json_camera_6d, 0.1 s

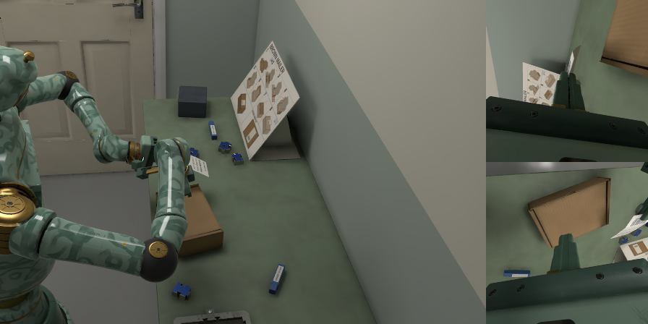R -173 90 1539, 0 52 85, -33 -81 49, 0. L -206 -8 1735, 93 14 35, -33 77 55, 0. Base. Camera 1245, 8 -78 -62
{"right": {"position": [-0.173, 0.090, 1.539], "rotation": [-0.944, 0.280, -0.173, -0.329, -0.806, 0.492], "gripper": 0.000}, "left": {"position": [-0.206, -0.008, 1.735], "rotation": [0.189, 0.626, -0.756, -0.327, 0.767, 0.553], "gripper": 0.000}, "base": [0.000, 0.000, 0.000]}

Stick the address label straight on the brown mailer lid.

{"right": {"position": [-0.157, 0.085, 1.561], "rotation": [-0.944, 0.285, -0.168, -0.331, -0.806, 0.491], "gripper": 0.000}, "left": {"position": [-0.210, 0.022, 1.702], "rotation": [0.263, 0.621, -0.738, -0.286, 0.781, 0.555], "gripper": 0.000}, "base": [0.000, 0.000, 0.000]}
